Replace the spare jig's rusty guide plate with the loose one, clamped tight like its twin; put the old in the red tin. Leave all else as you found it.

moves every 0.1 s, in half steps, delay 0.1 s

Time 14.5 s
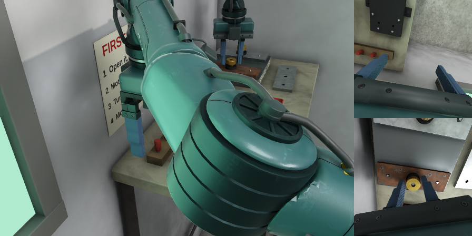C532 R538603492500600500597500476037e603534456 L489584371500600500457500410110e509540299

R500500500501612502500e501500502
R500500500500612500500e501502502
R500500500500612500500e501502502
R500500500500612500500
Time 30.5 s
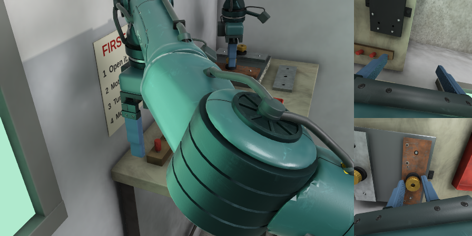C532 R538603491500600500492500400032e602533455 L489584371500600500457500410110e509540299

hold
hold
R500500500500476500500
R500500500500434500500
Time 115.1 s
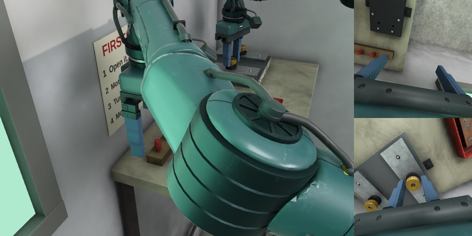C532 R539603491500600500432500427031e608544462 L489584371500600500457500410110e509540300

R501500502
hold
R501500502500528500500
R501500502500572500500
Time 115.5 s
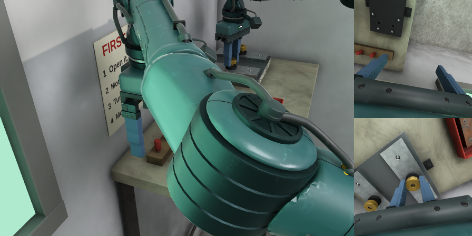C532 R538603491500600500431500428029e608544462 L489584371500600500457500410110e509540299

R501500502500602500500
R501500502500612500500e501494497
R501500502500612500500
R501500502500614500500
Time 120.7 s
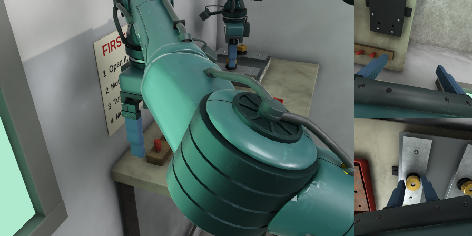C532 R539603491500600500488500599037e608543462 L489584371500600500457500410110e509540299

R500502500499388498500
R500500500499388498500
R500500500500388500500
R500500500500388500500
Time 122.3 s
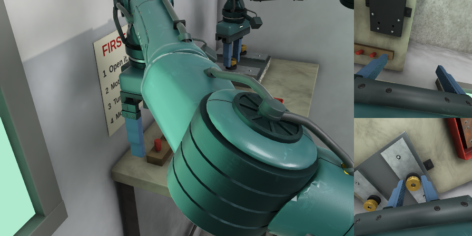C532 R539603491500600500433500426032e608545463 L489584371500600500457500410110e509540299

R500500500
hold
R500500500500528500500
R500500500500572500500
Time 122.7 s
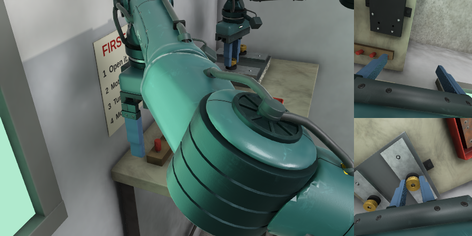C532 R539603491500600500432500427028e608545462 L489584371500600500457500410110e509540299

R500500500500602500500
R500500500501612502500e499492498
R501500502503614501500
R501500502500612500500
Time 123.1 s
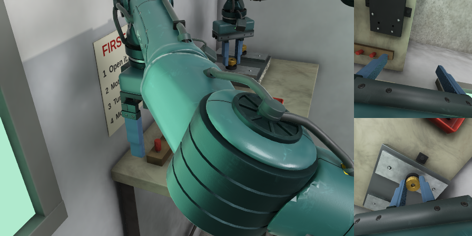C532 R538603491500600500401500490028e607543462 L489584371500600500457500410110e509540299

R501500502500612500500e501496497
R501500502500612500500
R503500501500614500500
R503500501500614500500
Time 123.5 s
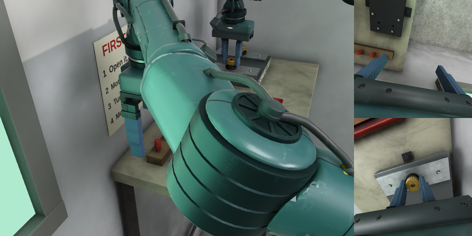C532 R538604491500600500424500565028e607541461 L489584371500600500457500410110e509540299

R503500501502612499500
R503500501502614499500
R503500501502612499500
R504500500502612499500e500490496
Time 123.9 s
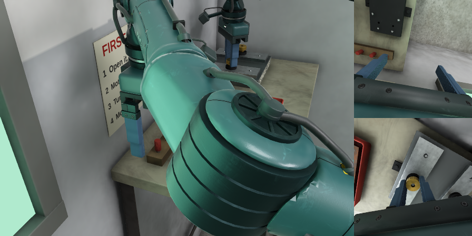C532 R538604491500600500495500600028e605538459 L489584371500600500457500410110e509540299

R504500500502612499500
R504500500502612499500
R504500500502612499500
R504500498502614499500
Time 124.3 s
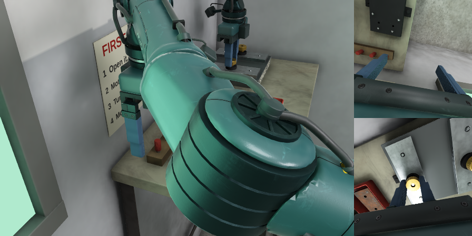C532 R538604492500600500568501573028e604536458 L489584371500600500457500410110e509540299

R504500498500602500500
R504500498500584500500
R504500498500564500500
R504500498500546500500e499498498
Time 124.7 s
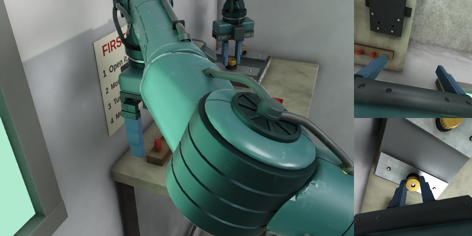C532 R538604492499600500599501514028e603533456 L489584371500600500457500410110e509540299

R504500498499528498500
R502500499499514498500
hold
hold
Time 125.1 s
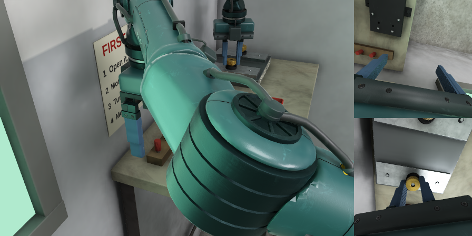C532 R538604491500600500600500498028e603533456 L489584371500600500457500410110e509540299

R503500501500502500532
hold
R502500499500502500500
hold
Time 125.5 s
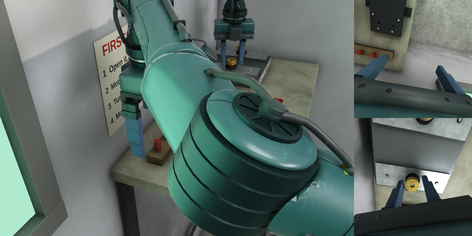C532 R539604492500600500600500497050e603533456 L489584371500600500457500410110e509540300

hold
hold
R500496500
R500478500e505498502
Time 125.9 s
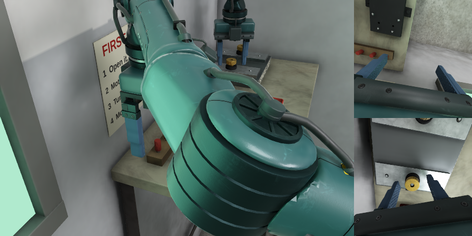C532 R539604491500600500600500497060e603533456 L489584371500600500457500410110e509540300

R501454497e511496503
R508432493e519484497
R517422486e528474494
R532420471e549472498
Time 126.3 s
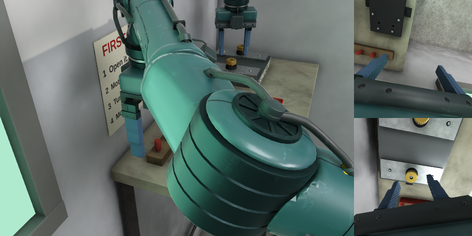C532 R540591490500600500600500497060e607530455 L489584371500600500457500410110e509540299

R542424461e564472500
R547438461
R542452464
R531468474
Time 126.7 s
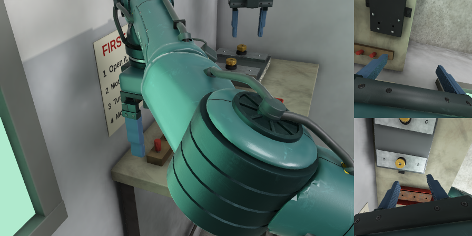C532 R549577482499600501600501497060e620525455 L489584371500600500457500410110e509540299

R522478481
R510488490
R504496495
hold
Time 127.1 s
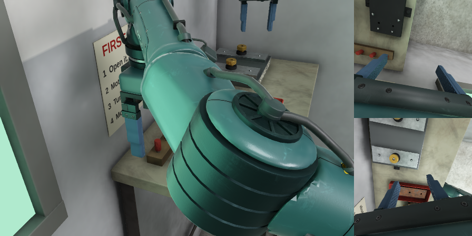C532 R552574480500600500600500497060e623523454 L489584371500600500457500410110e509540299

R500500500
hold
hold
hold
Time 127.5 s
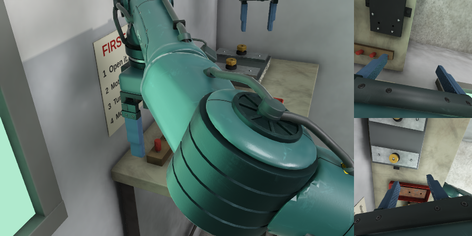C532 R552574480500600500600500497060e623523454 L489584371500600500457500410110e509540299

hold
hold
hold
hold
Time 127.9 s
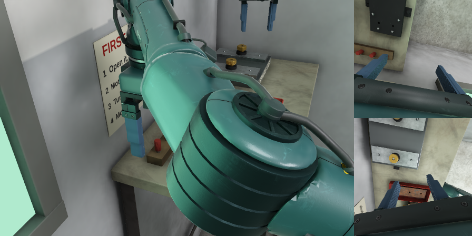C532 R552574480500600500600500497060e623523454 L489584371500600500457500410110e509540299

done
